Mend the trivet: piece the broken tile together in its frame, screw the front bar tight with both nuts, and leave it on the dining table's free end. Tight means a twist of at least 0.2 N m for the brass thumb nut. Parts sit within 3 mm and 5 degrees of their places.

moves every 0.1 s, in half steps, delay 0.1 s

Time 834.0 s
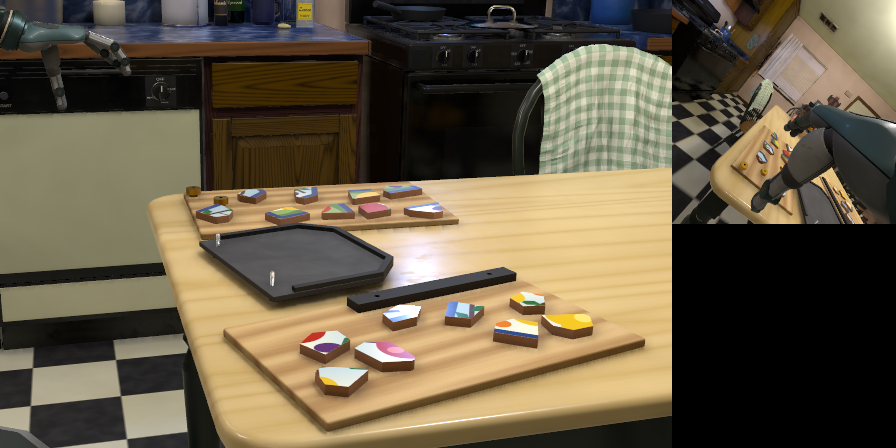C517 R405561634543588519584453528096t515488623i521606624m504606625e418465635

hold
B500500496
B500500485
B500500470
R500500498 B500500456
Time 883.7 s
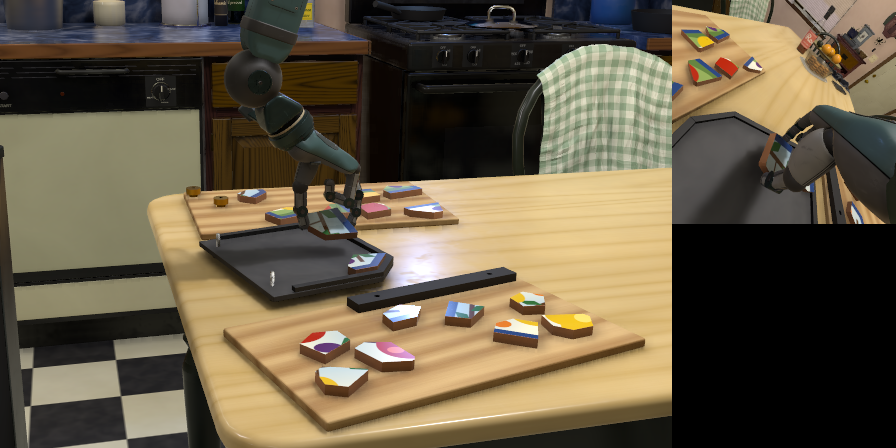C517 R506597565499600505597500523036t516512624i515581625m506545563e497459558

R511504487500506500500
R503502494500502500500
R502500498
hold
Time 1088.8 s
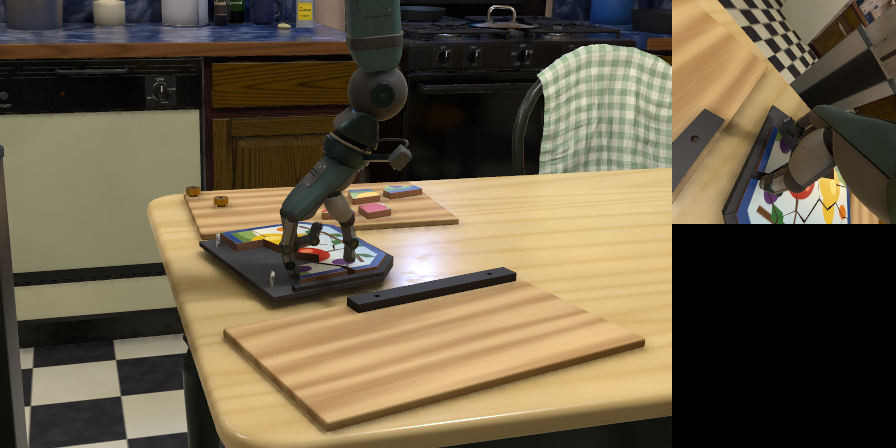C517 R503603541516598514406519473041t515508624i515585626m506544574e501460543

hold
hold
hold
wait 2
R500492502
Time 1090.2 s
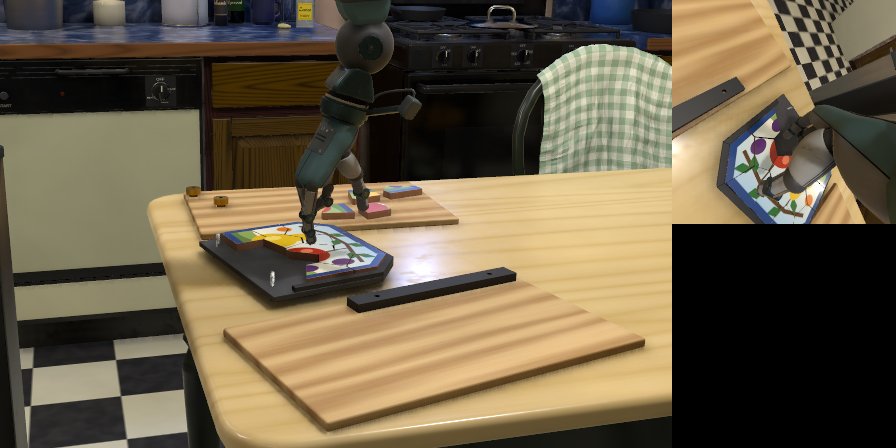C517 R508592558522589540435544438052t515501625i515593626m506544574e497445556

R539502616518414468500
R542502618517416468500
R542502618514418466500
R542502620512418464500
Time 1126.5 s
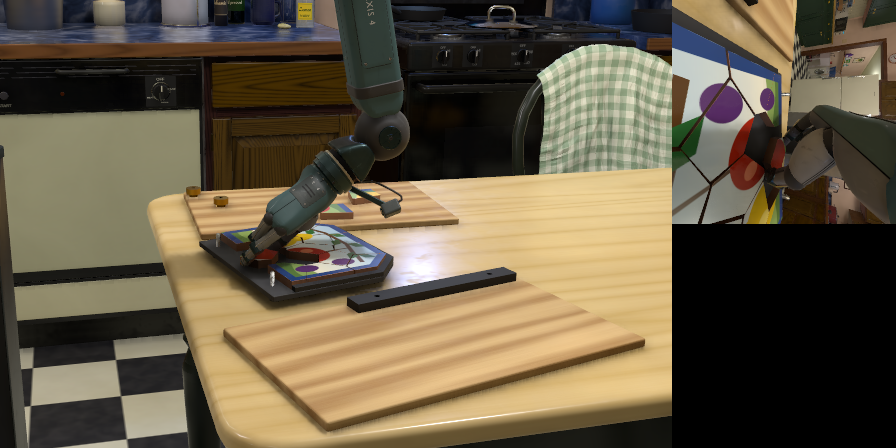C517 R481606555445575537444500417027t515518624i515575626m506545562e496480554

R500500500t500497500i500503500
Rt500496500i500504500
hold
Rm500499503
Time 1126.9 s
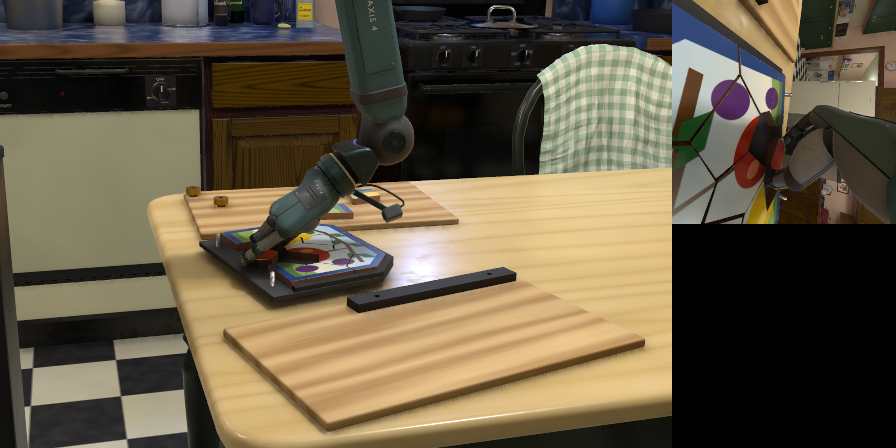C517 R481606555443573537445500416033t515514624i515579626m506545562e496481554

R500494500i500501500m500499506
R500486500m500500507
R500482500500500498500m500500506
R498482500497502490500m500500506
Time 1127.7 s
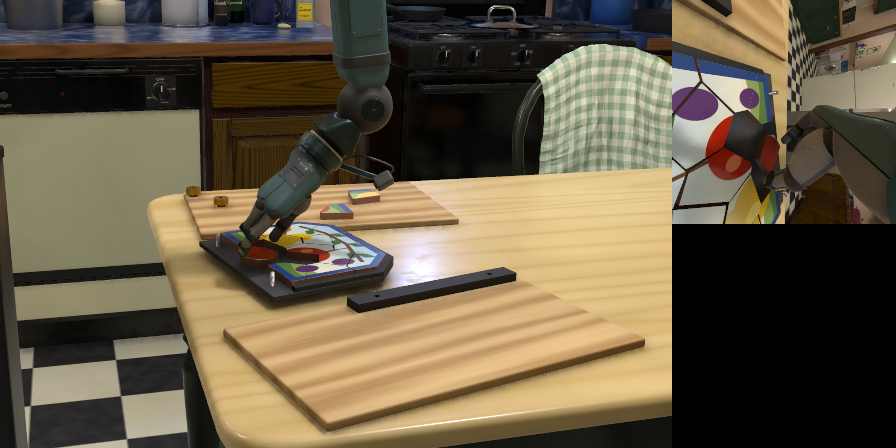C517 R480602557468588534439509421033t515513624i515580626m506544574e497464559

R488490521481530454500
R488492521481534460500
R490496517484536468500
R493498513487532475500
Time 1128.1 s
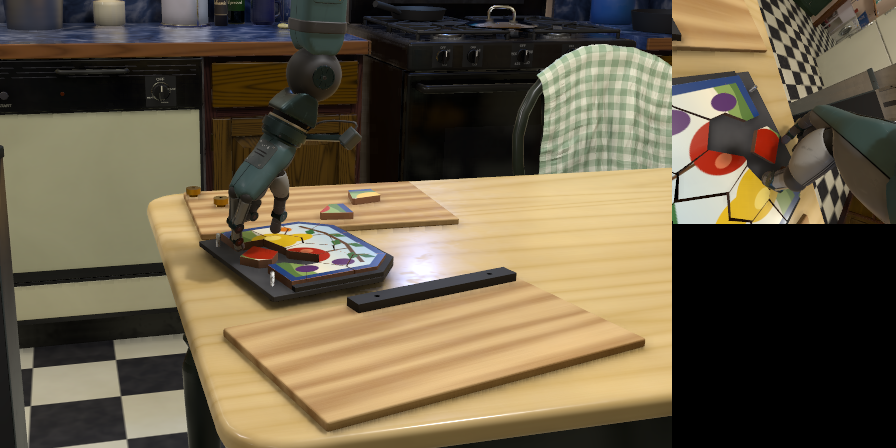C517 R479600561504597525426520435033t515513624i515580626m506544574e493455568

R497506506492522487500
R500512502497510494500
R502516500
R500514498
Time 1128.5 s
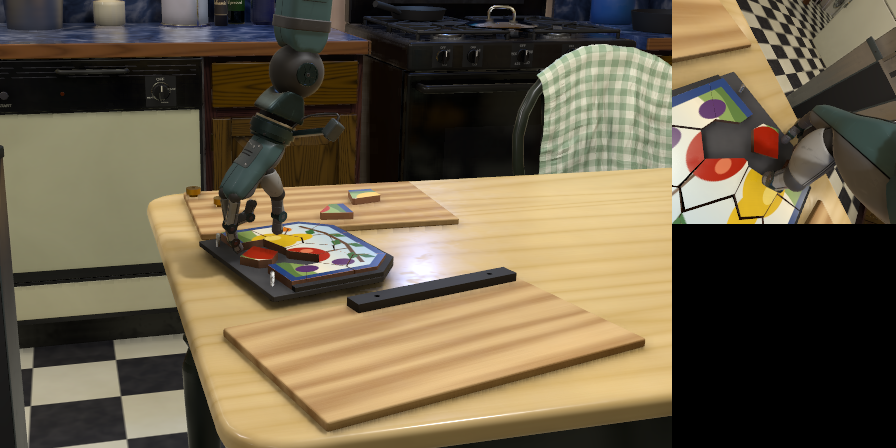C517 R479603562513597520422523442033t515513624i515580626m506544574e492456571

R500508498
hold
R500500500
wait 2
R502500500500502500500
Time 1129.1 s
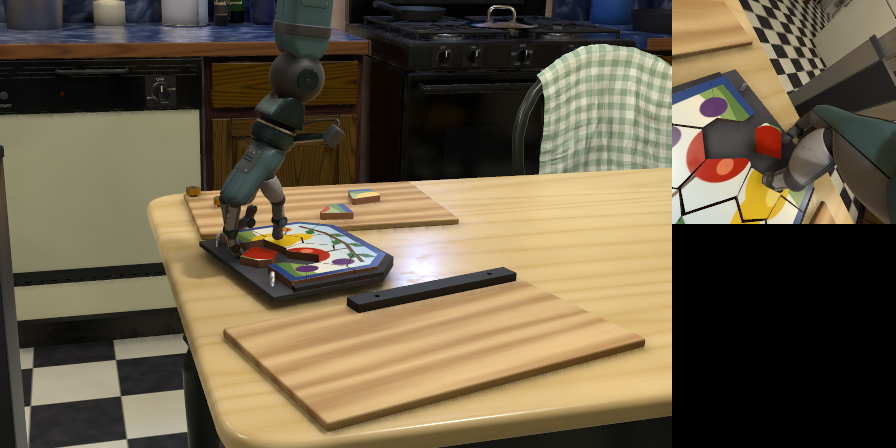C517 R479604562513597521422523442033t515513624i515580626m506544574e492458571

R506500497
R513500494500504500500
R521500492500506500500
R525500489500508500500
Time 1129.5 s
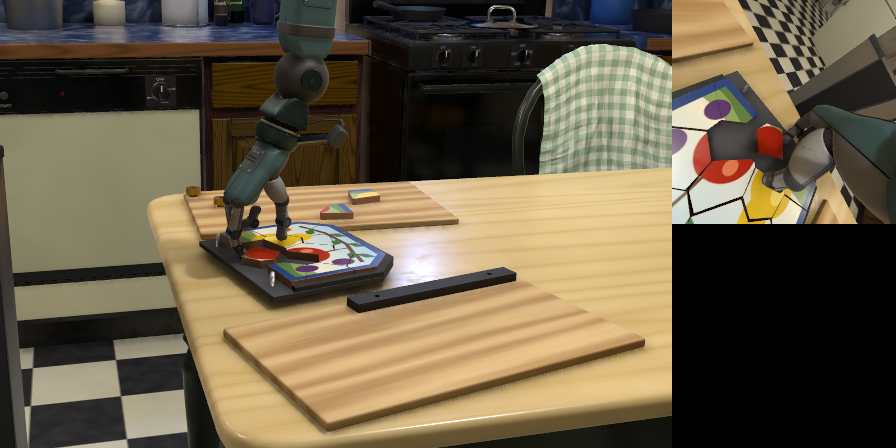C517 R482604561514597520420523445033t515513624i515580626m506544574e493458568

R523500489500508500500
R523500491500508500500
R525500491500508500500
R525500491500506500500
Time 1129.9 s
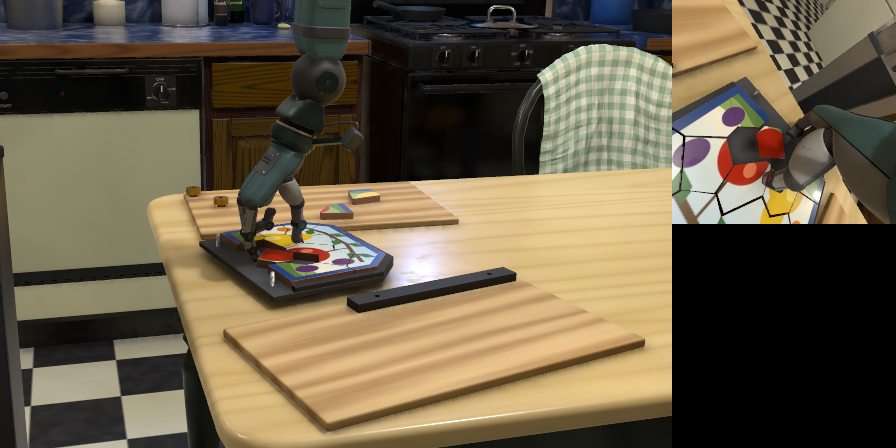C517 R487604558515597519417523450034t515513624i515580626m506544574e495458564

R523500491500506500500
R523500491500506500500
R523500491500506500500
R519500494
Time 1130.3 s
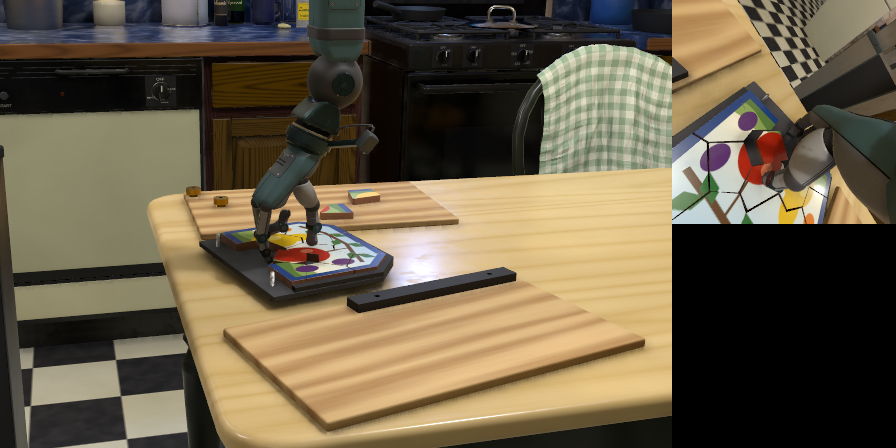C517 R492604556515597519414523453034t515513624i515580626m506544574e497458560

R512500497500504500500
R506500499
hold
hold
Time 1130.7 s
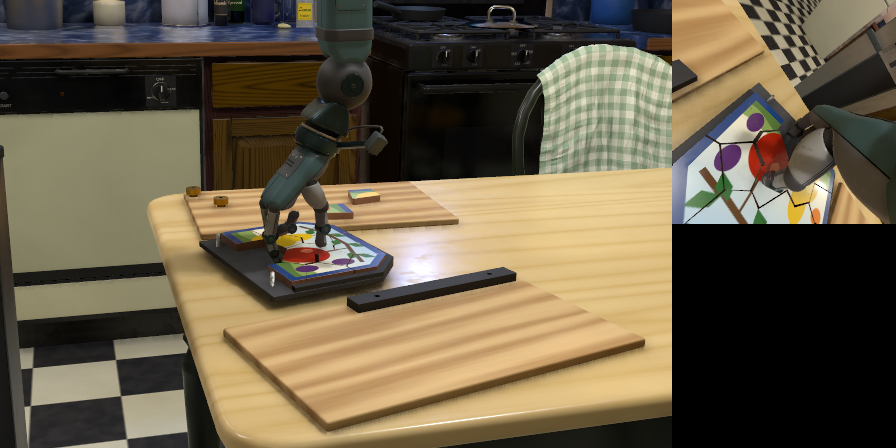C517 R494604556516597518414522455034t515513624i515580626m506544574e497458559

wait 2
R500494500
R500490500
R498486502
R499484506500498500500
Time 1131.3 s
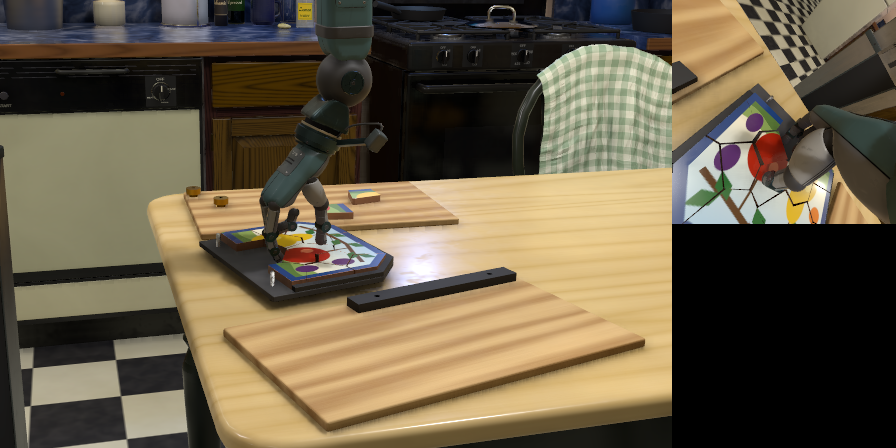C517 R494602556516597518414523455034t515513624i515580626m506544574e497457559

R496488519500494500500
R495496525500490500500
R496506521500492500500
R499514510
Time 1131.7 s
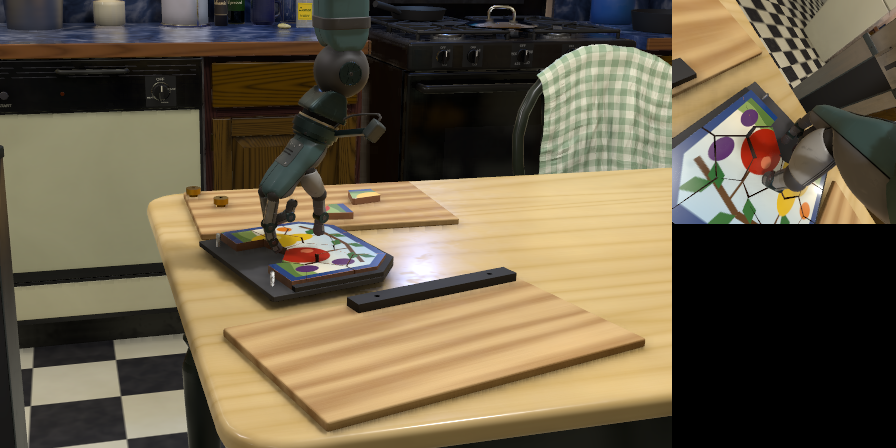C517 R493600560515597519416523450034t515513624i515580626m506544574e495456564

R500516502
R500512498
R500508498
hold
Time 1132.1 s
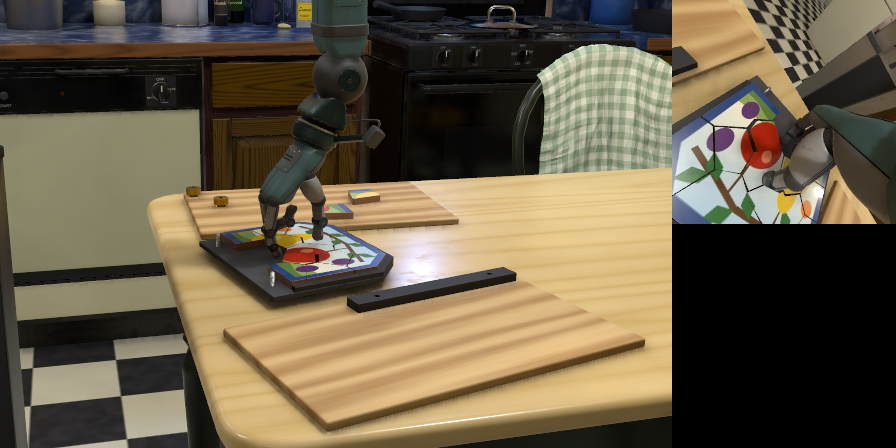C517 R493603561515597519416523450034t515513624i515580626m506544574e495458564

R500500500
hold
hold
R504500500
R508500497
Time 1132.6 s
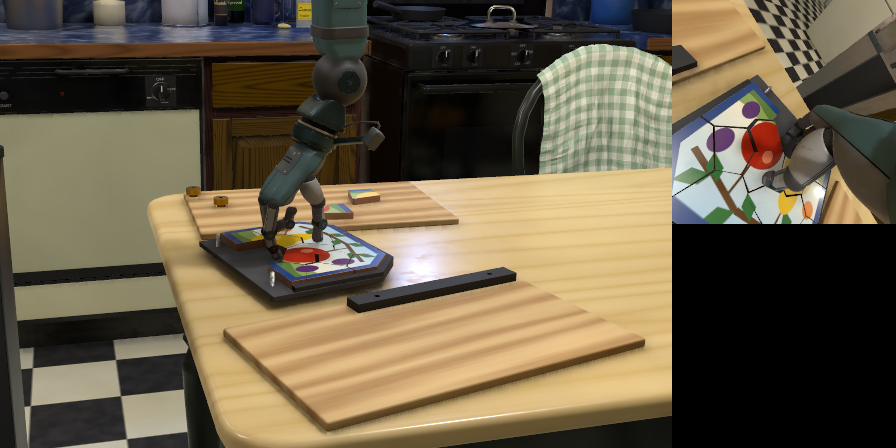C517 R493604561515597519416523450034t515513624i515580626m506544574e495458564

R511500495500502500500
R511500495500504500500
R508500497
hold
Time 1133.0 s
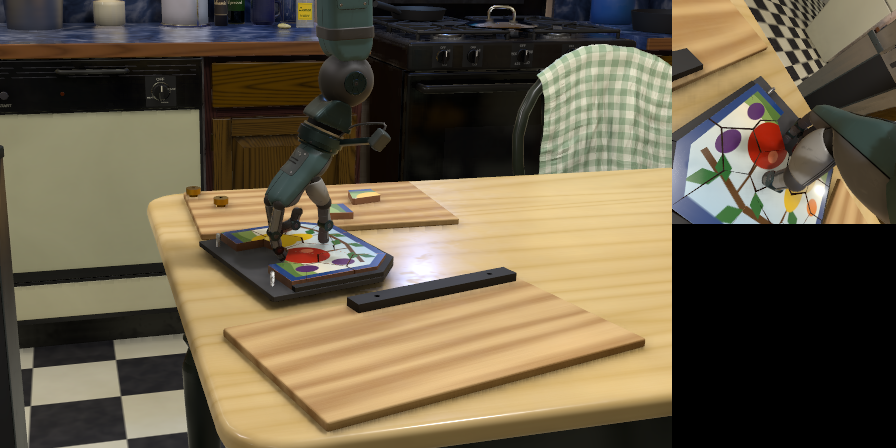C517 R495604560515597519416523451034t515513624i515580626m506544574e496459562

hold
hold
hold
R500492500
R500482502
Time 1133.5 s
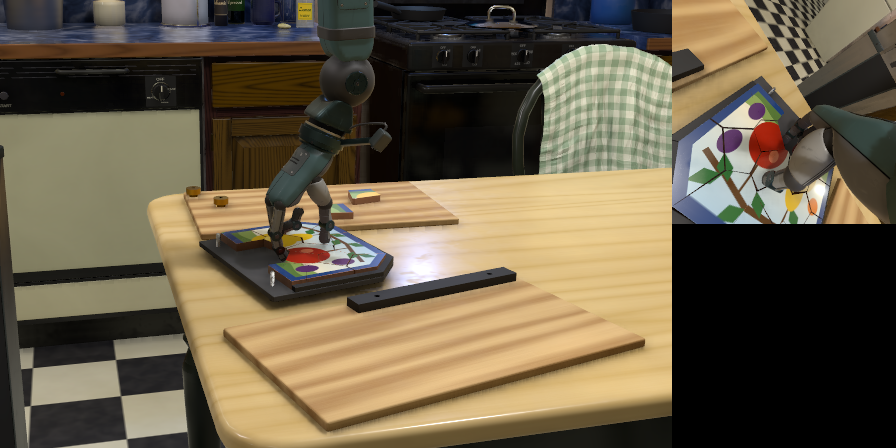C517 R495603560515597519416523451034t515513624i515580626m506544574e496458562

R500464502502496500500
R501450506506488497500t500496500i500504500
R506454517515472490500
R510466533522454483500
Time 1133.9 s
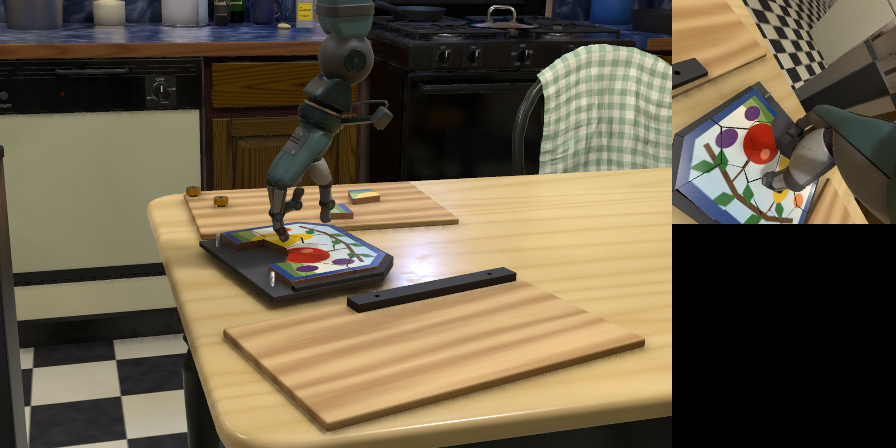C517 R496594562516595526422528444038t515511624i515583626m506544574e495448563

R516482551526440481500
R521496564526432479500
R524502574524430477500
R527502577521428475500
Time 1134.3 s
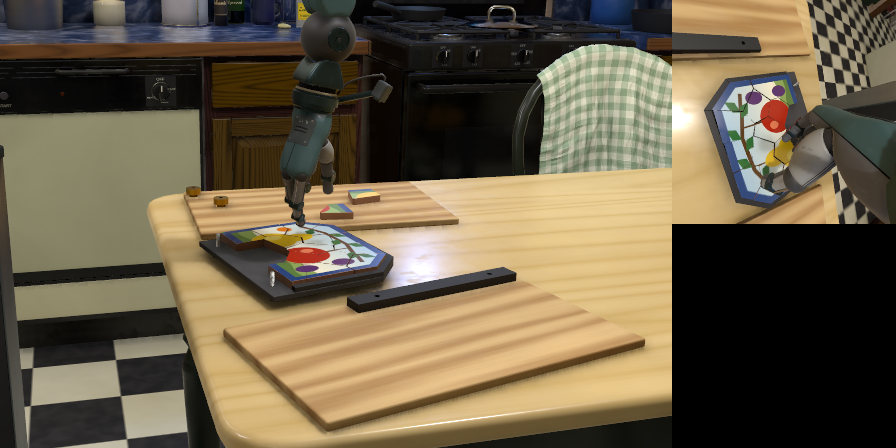C517 R500592576512586549460550423039t514510624i515584626m506544574e491444569

R527502579519428476500
R527502579517428474500
R529502581515428472500
R530502583513428470500
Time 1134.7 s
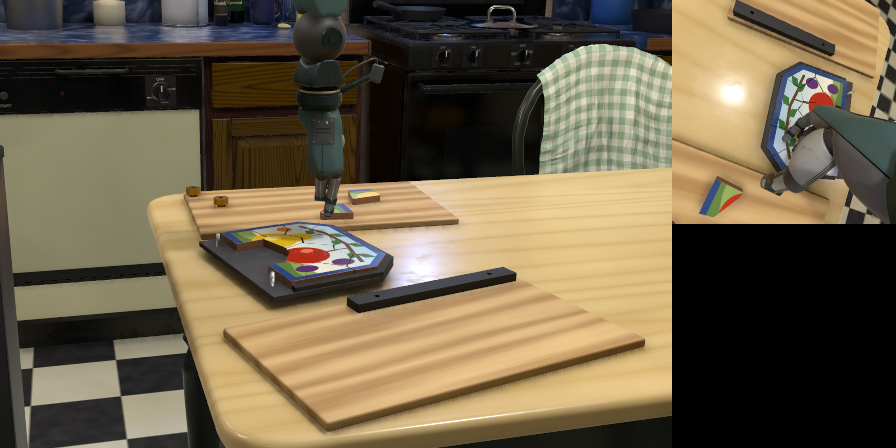C517 R505592594496578562514562423039t514510624i515584626m506544574e488446576

R528500585511430469500
R526500586508432467500
R526500588506432465500
R526498588504434463500
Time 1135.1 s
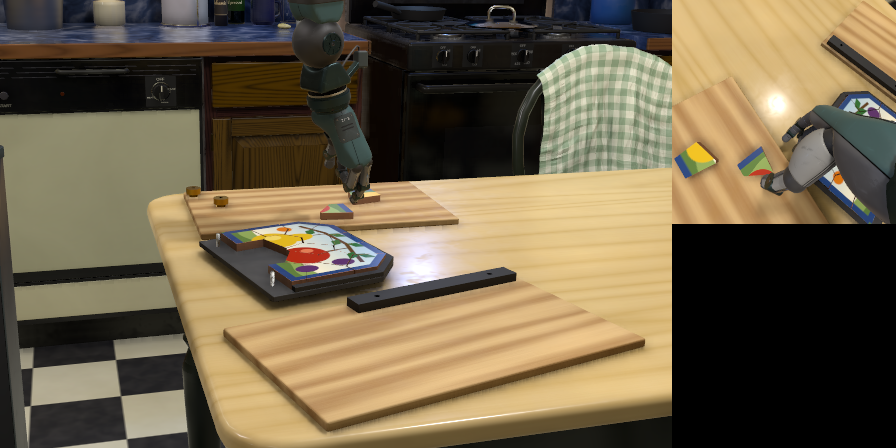C517 R510592612482577561563557447039t514510624i515584626m506544574e484450583

R524498588502434462500
R524498588501436460500
R524502588499438458500
R522508586499440456500
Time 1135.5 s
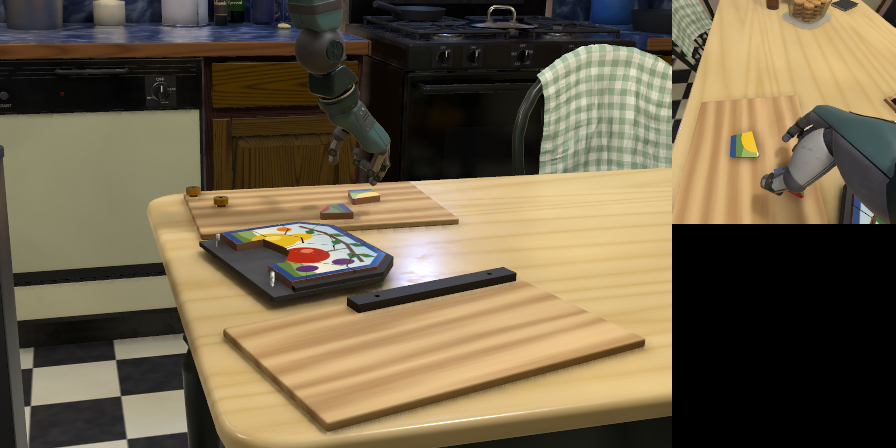C517 R516592631478583551593533487039t514510624i515584626m506544574e480456588

R516522575497444456500
R513532559495450458500
R508528539496464466500
R502520522500478478500
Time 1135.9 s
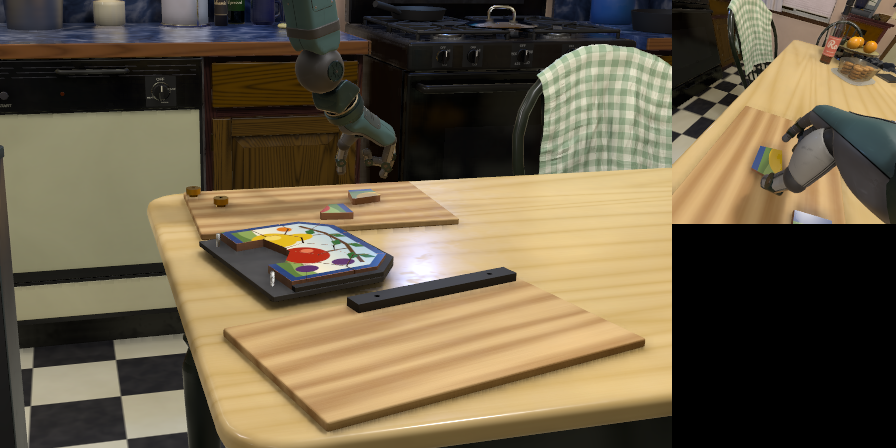C517 R519598643486590542598505521039t514510624i515584626m506544574e477467592

R501512508501490488500
hold
hold
hold
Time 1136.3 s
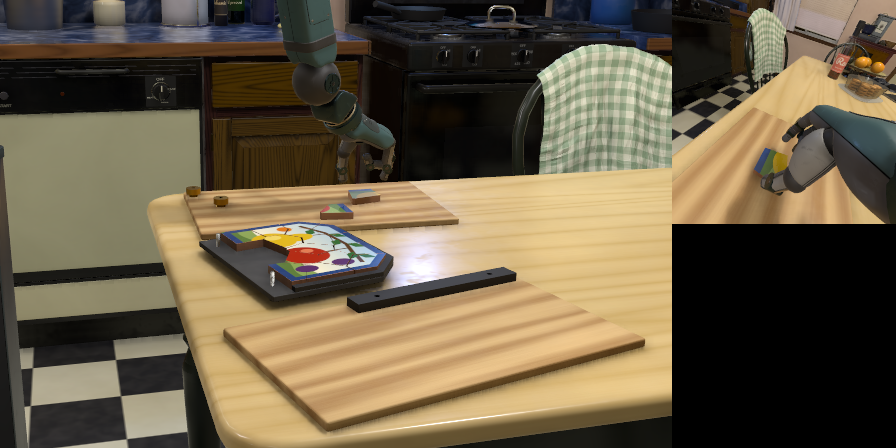C517 R519599645489591541597500526039t514510624i515584626m506544574e477470592

hold
R500502500
R500506500
R502516498
R502526498
R500530498
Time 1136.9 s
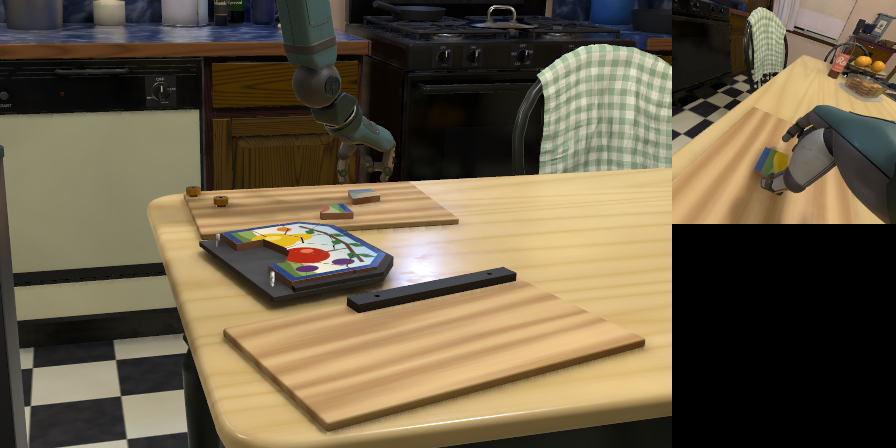C517 R519602644489591541597500526039t514510624i515584626m506544574e476474592

R500528500t501502500
R500520500t501506500i501496500m500500499
R500512498t500501500i501500500m500500501
Ri500499500m500500501
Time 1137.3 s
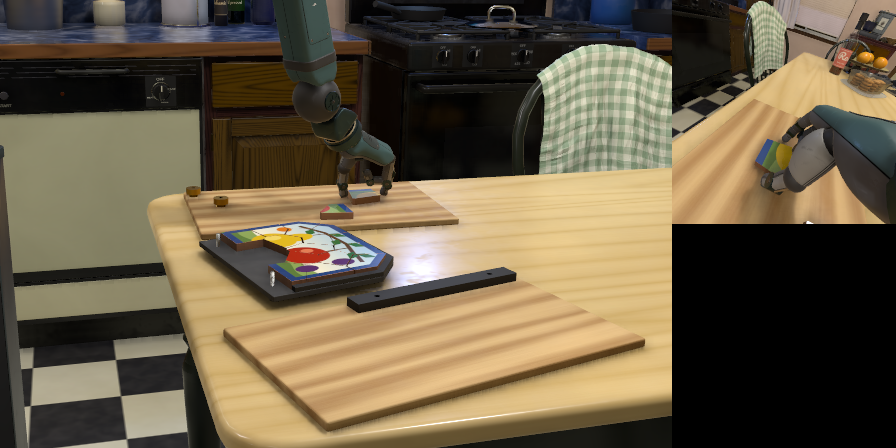C517 R519607645489591541597500526035t515513624i515582626m506544574e476478591

Rt500498500
Rt500504500i500495500
hold
Rt500505500i500495500
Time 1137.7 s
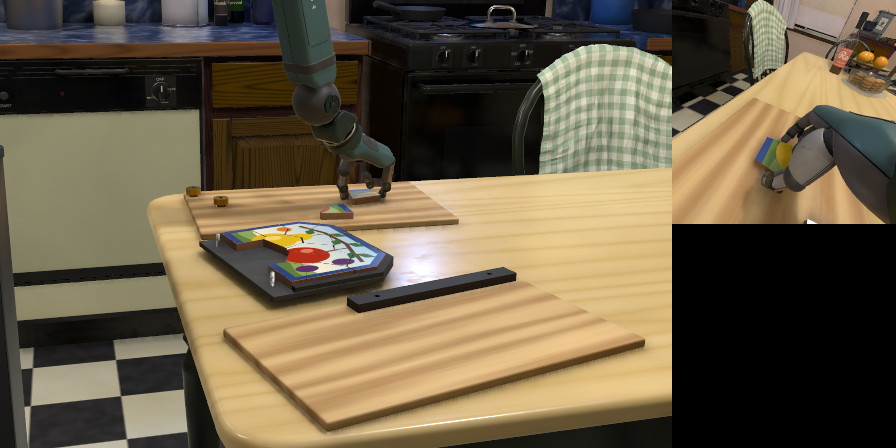C517 R519607644489591541597500526032t515514624i515579626m506544575e476478591

Rt500504500i500495500
Rt500499500i500499500
Rt500504499i500495499m500500499
Rt501510499i501491499m500500497
Rt501514498i501488498
Ri501488498m500500497
Rt501514498i501486498m500500497
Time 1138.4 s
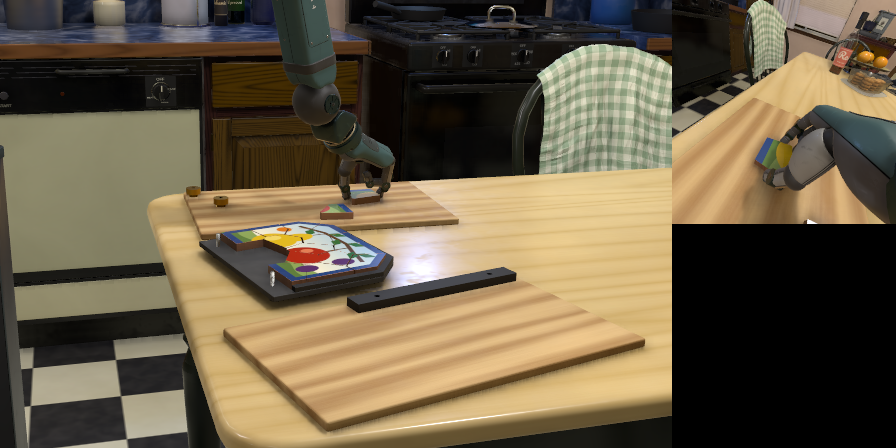C517 R519607644489591541597500526028t515517624i515576625m506544571e476478591

Rm500500497
Rm500500497
Rm500500497
hold
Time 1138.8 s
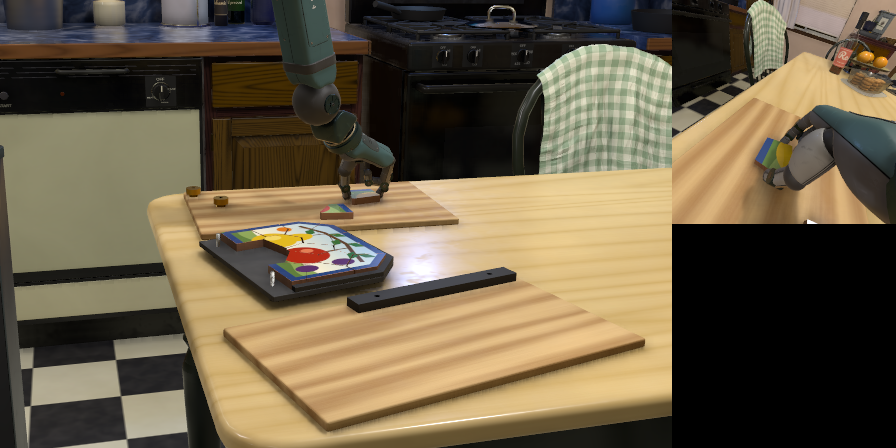C517 R519607644489591541597500526028t515517624i515576625m506544567e476478591

R500500502496496500500m500500497
R500498502490490497500
R500498504479476492500t500514498m500500497
R501498508468462487500
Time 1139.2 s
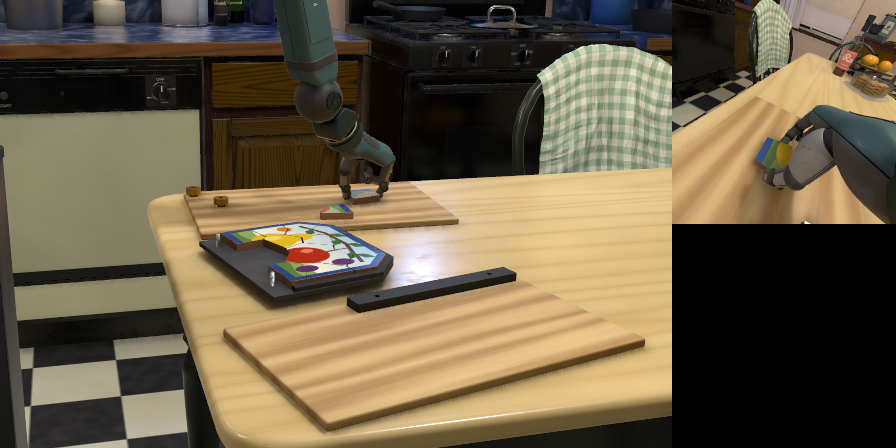C517 R519607644489594533594500534028t515517624i515576625m506544564e476477591

R499498508464452482500
R497498506463446478500m500501499
R495500507467444476500
R493500507469442473500
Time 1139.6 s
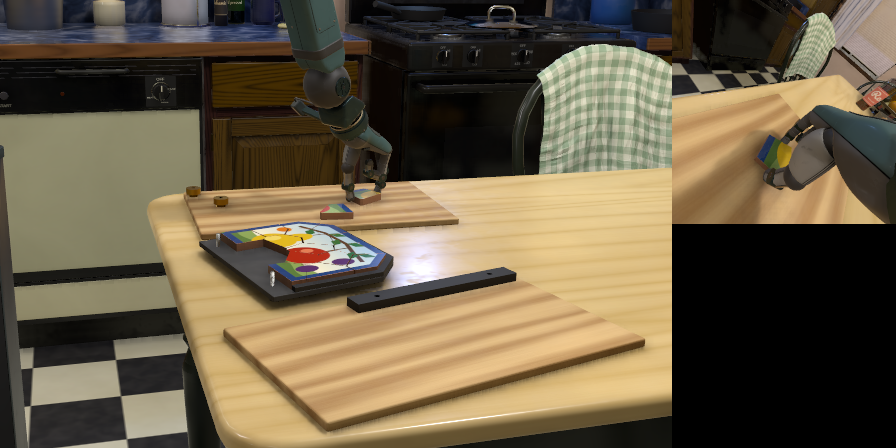C517 R519607645497600504574499567028t515517624i515576625m506545563e475476593

R493500505472442469500
R492502503476442466500
R492502501480444462500
R492502499483446460500
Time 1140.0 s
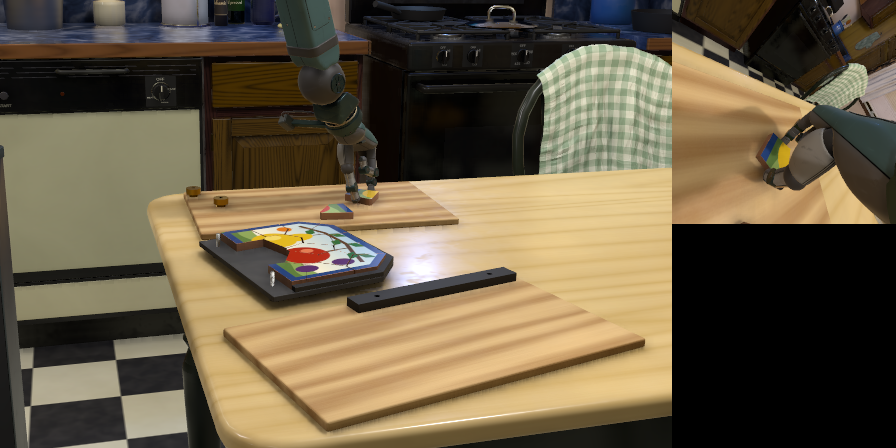C517 R519607645524597490540500592028t515517624i515576625m506545563e473476595

R492504499487452457500
R492504499490458461500
R494504497493472473500
R498502498498486484500t500510499i501490499
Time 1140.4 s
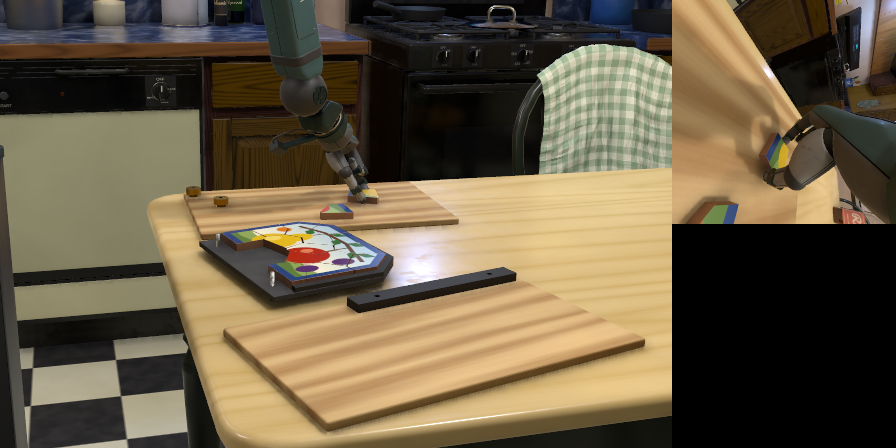C517 R518607645551586494511500599028t515517624i515576625m506545563e471478596

Rt500503500i500496500
Rt500499500i500501500
R500500500500500500500t500497500i500503500
Rt500495500i500505500
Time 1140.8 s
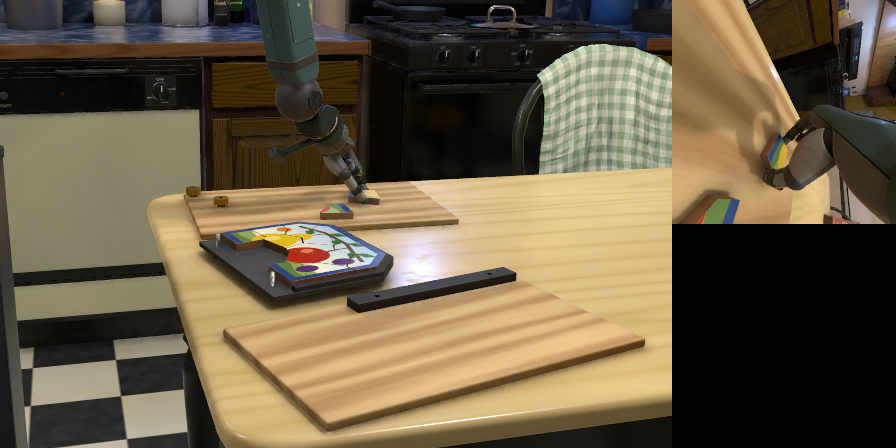C517 R518607645554584495509500600031t515515624i515578626m506545563e471478596

Rt500494500i500506500m500499505
Rt500496500m500499506
Rt500499500i500502500m500500506
Rm500500506
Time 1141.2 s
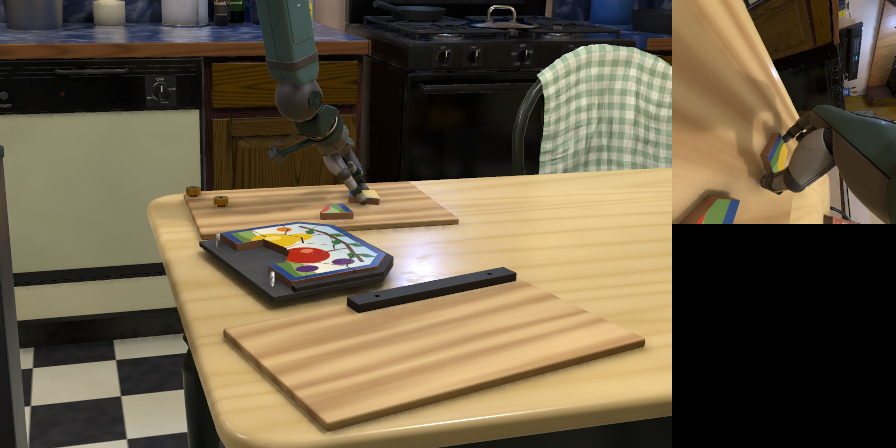C517 R518607645554584495509500600038t515510625i515583626m506544568e471478596

Rm500500505
Rm500500504
hold
hold
R502492500500504504500
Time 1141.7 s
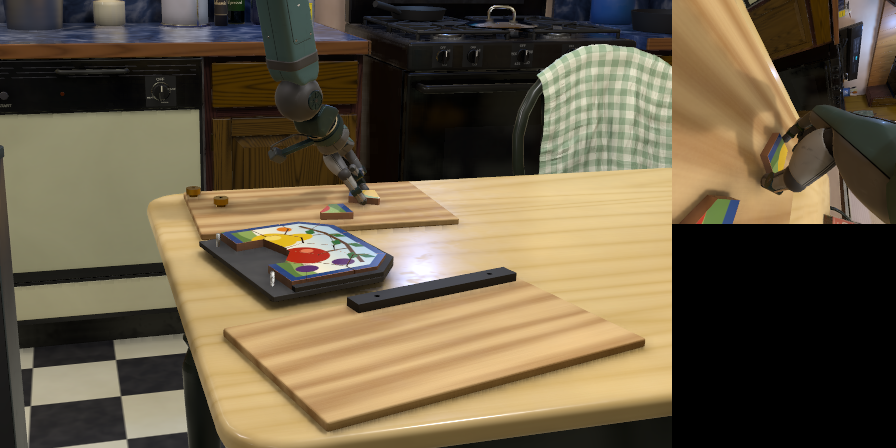C517 R518607645554584495509500600038t515511625i515583626m506544574e471478596

R502484500501510512500
R504474500505524526500
R506470499508538537500t500498500i500501500
R510476501513548543500
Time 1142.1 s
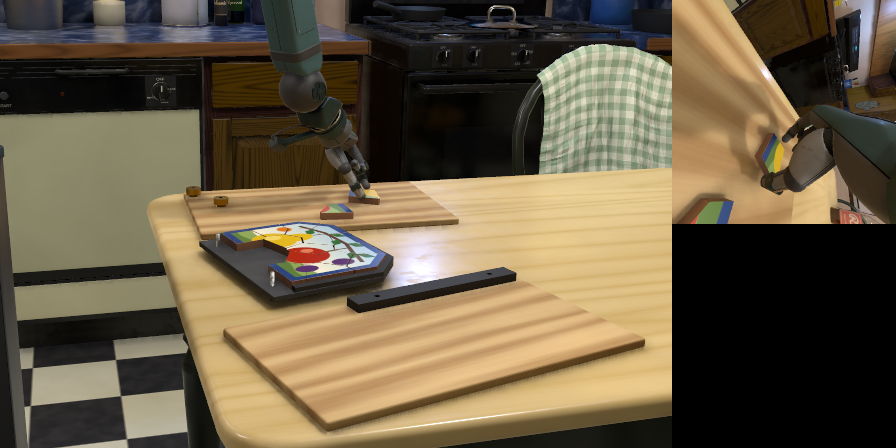C517 R518604645541591492522499598038t515511625i515583626m506544574e472472596

R508488499517554542500
R508494497521558540500
R508496497524558537500
R506500495528558533500
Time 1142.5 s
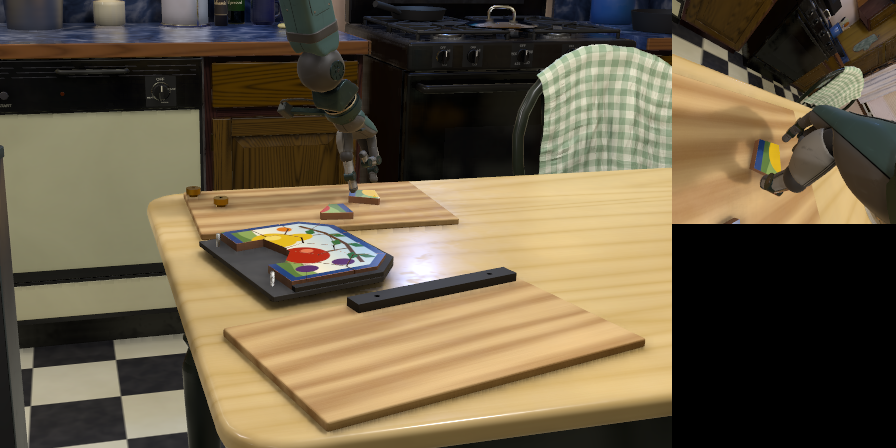C517 R519601645509599495559499581040t515509625i515584626m506544574e474469594

R503500492529558529500
R503500490533558526500
R503502490539558522500
R501504490542554519500
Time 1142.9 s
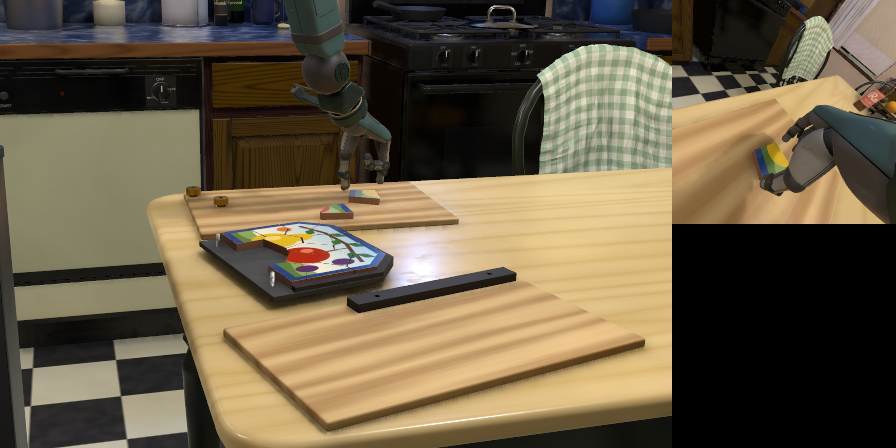C517 R519601644490598519587500549040t515509625i515584626m506544574e476470592

R499502490542548515500
R499502492533534510500
R499502494523522505500
R500502498512510503500
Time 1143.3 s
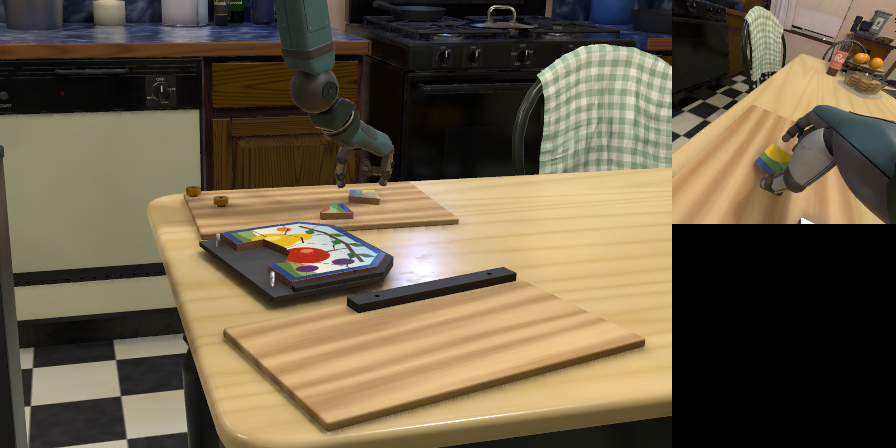C517 R519602644490588547598500520040t515509625i515584626m506544574e477474591

R500502498
R500500500500500500500
hold
hold
R502504498502502500500
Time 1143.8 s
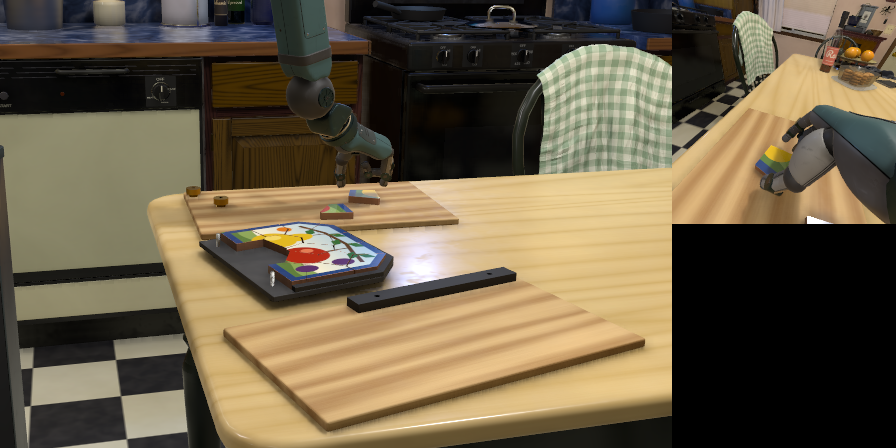C517 R519602644491586550599500517040t515509625i515584626m506544574e477474591

R502510496506504501500
R500520496506506501500
R500524496i500501500
R500522496502502500500t501504500i501497500
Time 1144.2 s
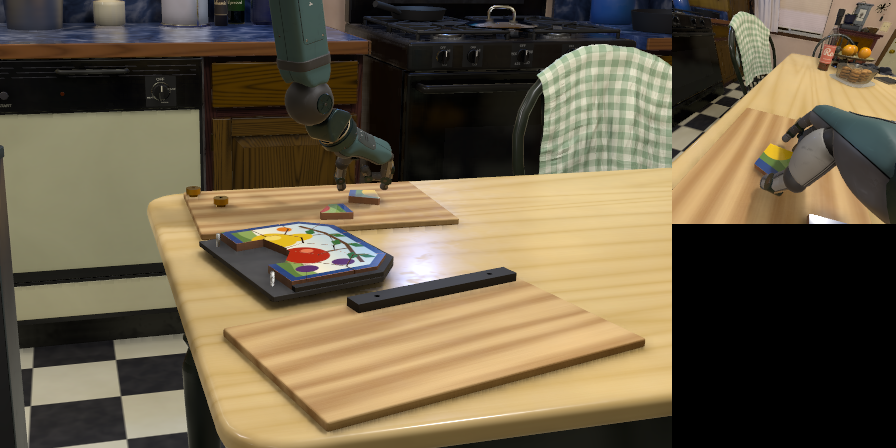C517 R519605643492584553599500514040t515509625i515584626m506544574e476479590

R502514500t500502500i500498500
Rt500504500i500496500
R500500500t500499500i500500499
Rt500499500i500501500
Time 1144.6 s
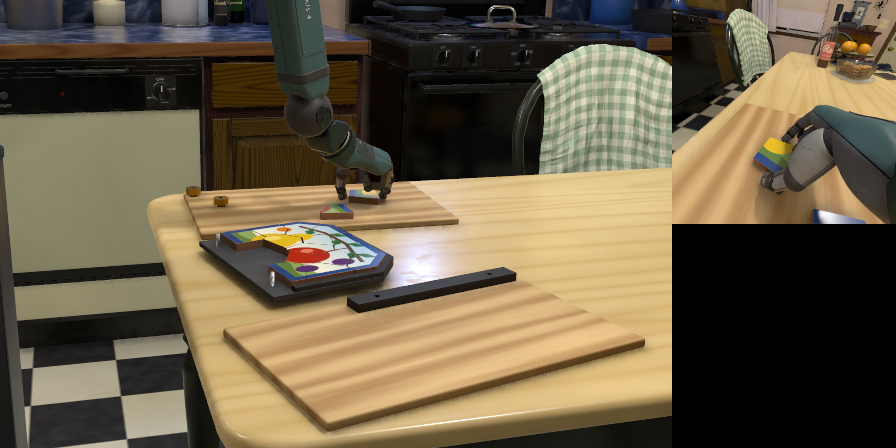C517 R519607643492584554599500514036t515512625i515581625m506544574e476481590

Rt500504500i500495500
Rt500504500i500495500
Rt500504500i500495500
Rt500504500
